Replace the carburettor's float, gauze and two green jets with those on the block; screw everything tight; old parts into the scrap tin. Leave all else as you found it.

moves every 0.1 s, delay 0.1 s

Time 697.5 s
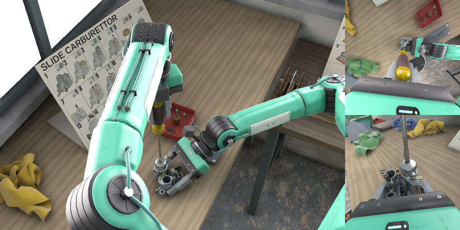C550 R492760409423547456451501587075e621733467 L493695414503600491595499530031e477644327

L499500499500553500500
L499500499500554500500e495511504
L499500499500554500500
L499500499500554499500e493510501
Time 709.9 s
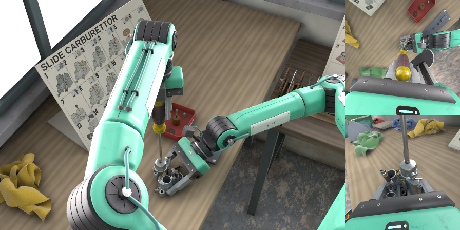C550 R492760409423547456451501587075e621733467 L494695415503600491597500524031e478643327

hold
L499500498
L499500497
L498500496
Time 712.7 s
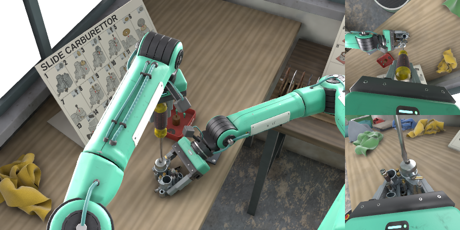C550 R492760409423547456451501587075e621733467 L493696416497599510404500471031e464662325

L499494498500474501500e506488501
L499496498500456501500e508485501
L500498498500449501500e509487504
L500499498500448500500
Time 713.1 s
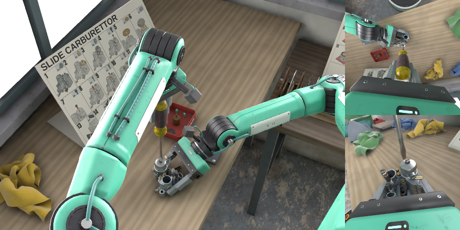C550 R492760409423547456451501587075e621733467 L493694415492599506434500425031e467656325

L500499498500448500500e510489505
L499498497500447500500
L500498497500447501500e511489505
L500499497500448501500
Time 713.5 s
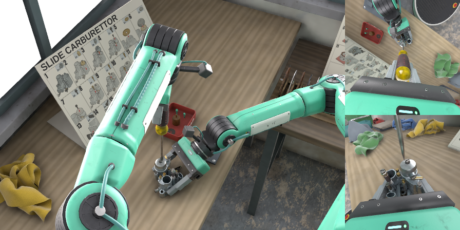C550 R492760409423547456451501587075e621733467 L493694415490599499507499400031e472651327

L501499497501448500500e509492504
L501499497501448500500
L501499498500448500500e508493504
L501500498500447500500
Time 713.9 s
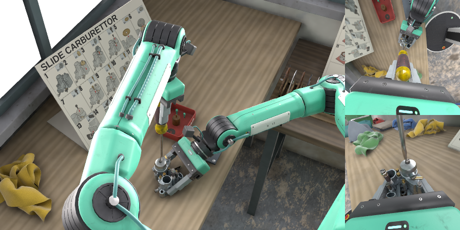C550 R492760409423547456451501587075e621733467 L493694414494599492575499434031e475648328

L501500498501447500500e506493501
L501500498501448500500
L502499498500448500500e505493500
L502500499500451500500
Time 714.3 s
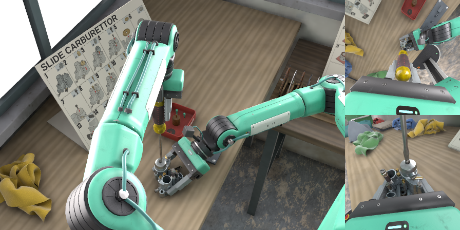C550 R492760409423547456451501587075e621733467 L494695414501600490600499507031e477644328

L501501499500469500500
hold
L499500498
L499500497500500500500
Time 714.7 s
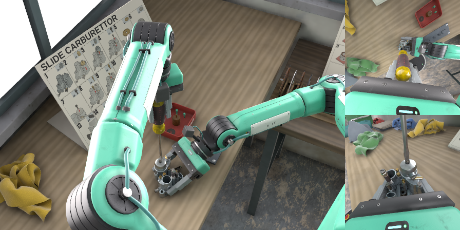C550 R492760409423547456451501587075e621733467 L494695414504599491594499534031e477644327

L498500496
L498500496
L499501498
L501502499
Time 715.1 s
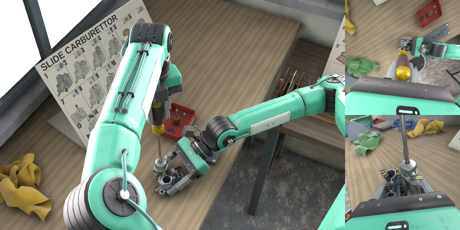C550 R492760409423547456451501587075e621733467 L493695414505600491594499534031e477644327

L501502499500500501500
L501503499
hold
hold
L500500499
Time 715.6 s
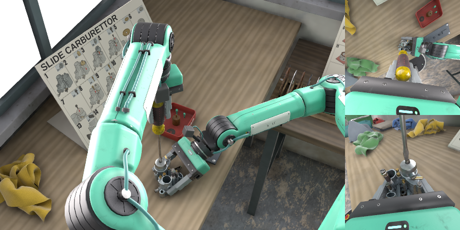C550 R492760409423547456451501587075e621733467 L494695414504600491594500534031e477644327

L500498498
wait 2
L500499499
L500500499e502500503
L501501500e503500503
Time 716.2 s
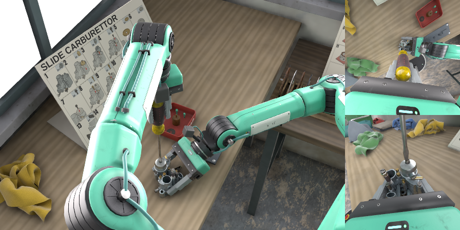C550 R492760409423547456451501587075e621733467 L493695414504600491594500534031e477643327

L502500500
L502500501
L502501501
L501501499
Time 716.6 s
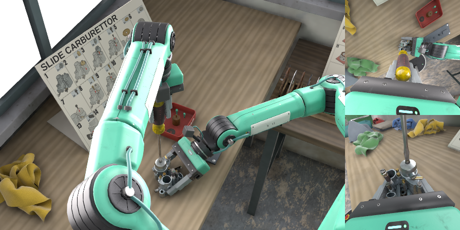C550 R492760409423547456451501587075e621733467 L494695415503599490594500534031e478643328

L500501498
L499500497
hold
hold
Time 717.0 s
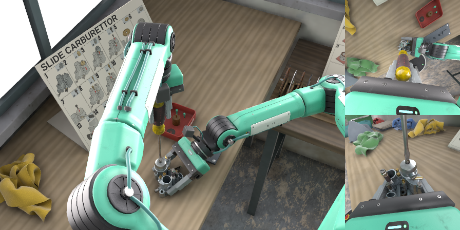C550 R492760409423547456451501587075e621733467 L494696414504600491594500534031e478643327

hold
L500500499500522500500
L499500498500545500500e496510506
L499500498500553499500
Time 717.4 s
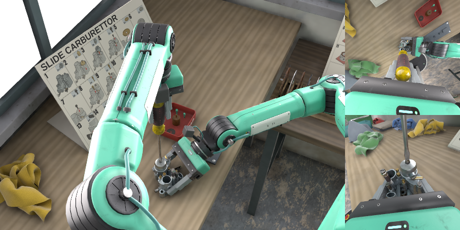C550 R492760409423547456451501587075e621733467 L494696414501600490599500512031e477645328

L499500499500553499500e495510503
L499500499499553499500
L500500499499554499500e493510501
L500500499499554499500
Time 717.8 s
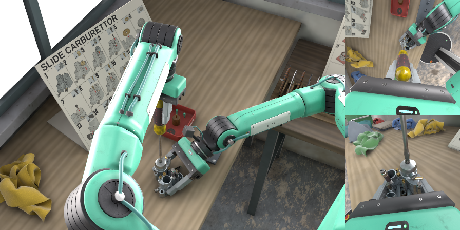C550 R492760409423547456451501587075e621733467 L493696415493599492578501437031e475648328

L500500499499554499500e491511498
L500500499499553499500
L501500499499553499500e490513496
L501500499499554499500
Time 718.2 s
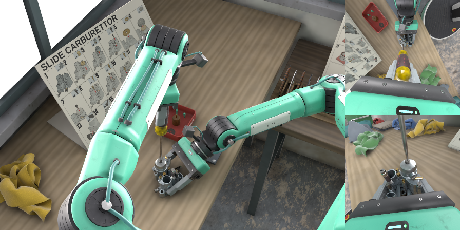C550 R492760409423547456451501587075e621733467 L493696415488599500508501400031e471652326

L501500499498554499500e491514498
L501500499498553499500
L501500499498553499500e491515499
L501500498498554499500
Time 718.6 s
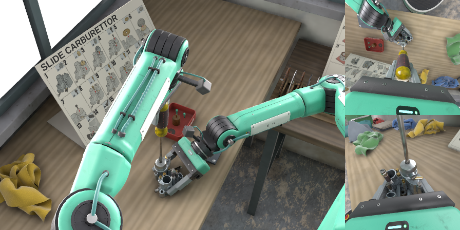C550 R492760409423547456451501587075e621733467 L493696416491599508434500425031e466658325

L501500498498550499500e494514501
L501497498498527499500
L500494497498500499500
L499494498499475500500
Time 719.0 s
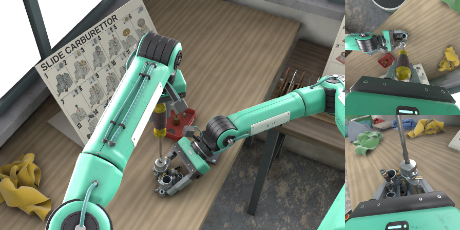C550 R492760409423547456451501587075e621733467 L493695416497599510405500470031e465661324

L499496498500457501500e508487503
L500498498500449501500e510484503
L500498498500448501500
L500499497501448500500
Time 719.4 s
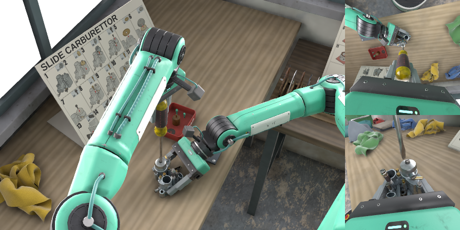C550 R492760409423547456451501587075e621733467 L493694415491599505441499419031e469655326

L500499497501447500500e509490504
L500499497500447500500
L500498498500448500500e511490506
L500499497500448500500
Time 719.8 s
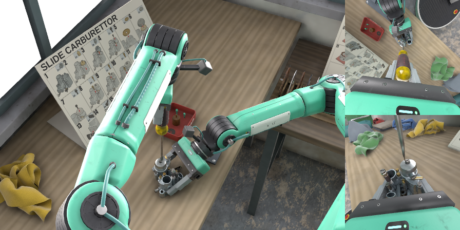C550 R492760409423547456451501587075e621733467 L493694415490599498516500401031e473651327

L501499497500448501500e509492505
L502500498500447501500
L501500498501447500500e507493503
L501500498501448500500
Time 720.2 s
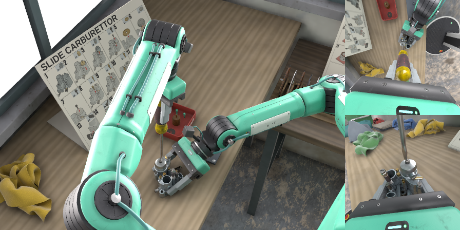C550 R492760409423547456451501587075e621733467 L493695415494599491582500442031e476647329

L501499498501448500500e505494500
L502500498500448500500
L502500499500451500500e504493498
L501501499500469500500
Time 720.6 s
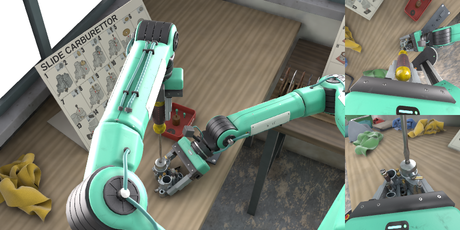C550 R492760409423547456451501587075e621733467 L494695414502599490599500516031e478644328

hold
L499500498
L498500497
L498500496
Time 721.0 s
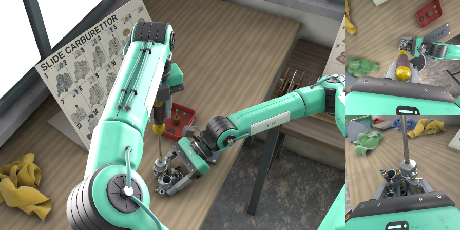C550 R492760409423547456451501587075e621733467 L494695414504599490594499534031e478643327

L498501496
L500501498
L501500499
L501500499
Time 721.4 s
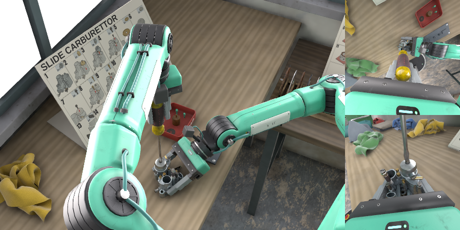C550 R492760409423547456451501587075e621733467 L493696414504599491594499534031e477643327

hold
hold
L499500498500522500500e500505504
L499500499500544500500
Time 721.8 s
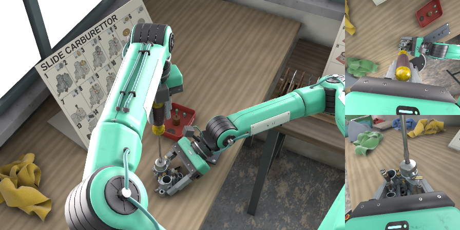C550 R492760409423547456451501587075e621733467 L494696414504599491595499530031e477644327

L499500499500553500500e496511506
L499500499500554500500
L500500499500554500500e494510502
L500500499500553499500
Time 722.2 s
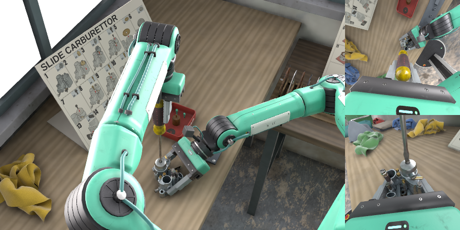C550 R492760409423547456451501587075e621733467 L493696414495599491588500453031e475648328

L500500499500553499500e492510499
L500500500499554498500
L500500500499554499500e492511499
L501500500499554499500
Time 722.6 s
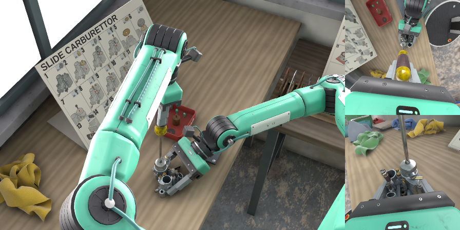C550 R492760409423547456451501587075e621733467 L492696415489599497527501404031e472651327

L501500499499554498500e490513497
L501500499499554498500
L502500499498553499500
L502500499498553499500e491515498
